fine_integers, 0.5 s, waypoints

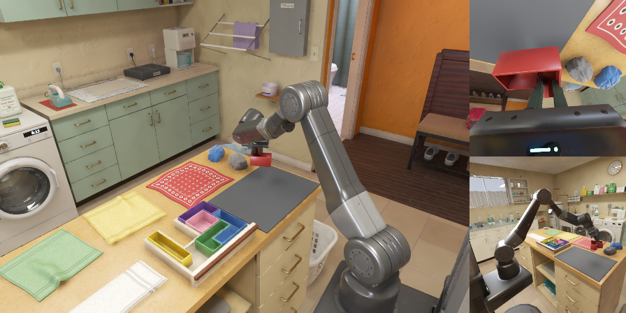R 647 -391 141, 19 -48 -85, 93 38 0, 17. Camera -8 695 807, 51 -72 -48, -82 -57 -3
64678,-39104,14146,14820,22059,-4202,1700

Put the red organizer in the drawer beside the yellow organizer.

62429,-25822,14914,7226,25140,-1964,2013
